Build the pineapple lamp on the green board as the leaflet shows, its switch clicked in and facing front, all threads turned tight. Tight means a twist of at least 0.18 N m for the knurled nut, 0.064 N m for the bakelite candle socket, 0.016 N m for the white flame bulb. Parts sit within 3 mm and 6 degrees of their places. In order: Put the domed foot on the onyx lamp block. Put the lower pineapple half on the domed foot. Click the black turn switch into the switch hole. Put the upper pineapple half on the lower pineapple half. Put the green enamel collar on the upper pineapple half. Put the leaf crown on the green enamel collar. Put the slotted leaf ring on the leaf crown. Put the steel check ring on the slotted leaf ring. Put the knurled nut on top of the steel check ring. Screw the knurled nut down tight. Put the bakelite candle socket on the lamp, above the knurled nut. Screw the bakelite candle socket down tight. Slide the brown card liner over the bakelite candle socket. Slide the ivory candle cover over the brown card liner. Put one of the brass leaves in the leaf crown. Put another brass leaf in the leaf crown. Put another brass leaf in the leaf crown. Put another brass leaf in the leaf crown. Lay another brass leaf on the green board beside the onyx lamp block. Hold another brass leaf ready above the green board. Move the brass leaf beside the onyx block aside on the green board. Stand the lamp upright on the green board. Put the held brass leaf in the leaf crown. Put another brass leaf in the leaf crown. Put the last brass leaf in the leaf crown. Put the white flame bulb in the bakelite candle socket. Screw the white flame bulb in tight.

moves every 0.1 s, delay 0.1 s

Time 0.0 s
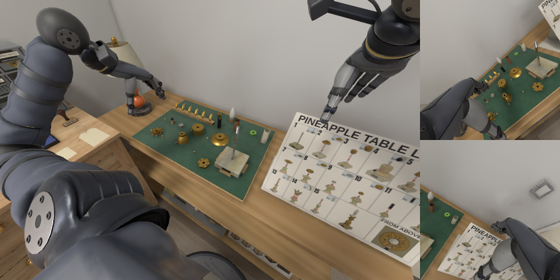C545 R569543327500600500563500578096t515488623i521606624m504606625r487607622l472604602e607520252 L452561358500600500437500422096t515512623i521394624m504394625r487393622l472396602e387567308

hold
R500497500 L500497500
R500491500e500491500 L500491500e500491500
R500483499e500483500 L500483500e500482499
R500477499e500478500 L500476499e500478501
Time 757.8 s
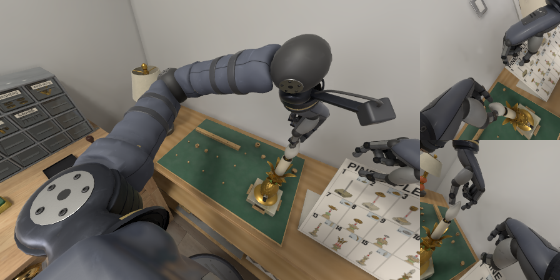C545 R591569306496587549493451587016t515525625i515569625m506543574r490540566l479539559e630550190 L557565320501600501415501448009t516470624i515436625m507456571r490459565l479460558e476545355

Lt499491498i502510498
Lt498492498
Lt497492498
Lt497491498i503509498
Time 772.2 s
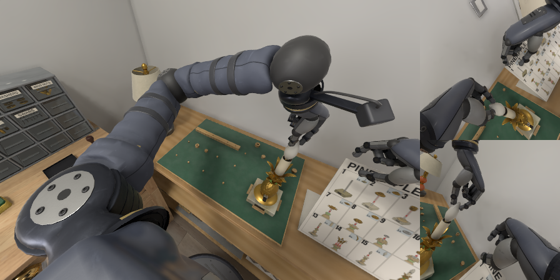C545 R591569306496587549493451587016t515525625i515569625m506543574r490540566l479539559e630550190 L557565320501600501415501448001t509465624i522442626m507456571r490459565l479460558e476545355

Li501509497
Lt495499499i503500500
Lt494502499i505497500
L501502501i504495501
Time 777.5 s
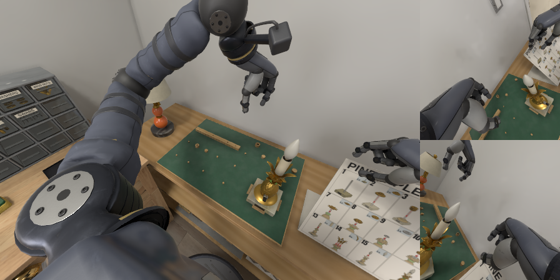C545 R591569306496587549493451587016t515525625i515569625m506543574r490540566l479539559e630550190 L531550340501600501415501448028t515483625i515423626m506457574r490460566l479461559e447545355

hold
hold
hold
hold
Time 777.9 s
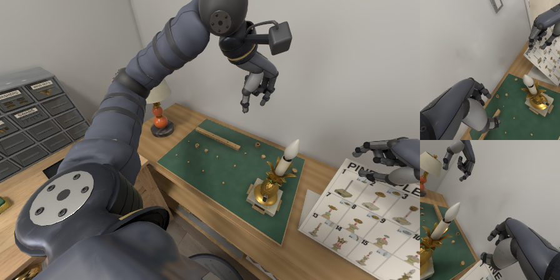C545 R591569306496587549493451587016t515525625i515569625m506543574r490540566l479539559e630550190 L531550340501600501415501448028t515483625i515423626m506457574r490460566l479461559e447545355

done
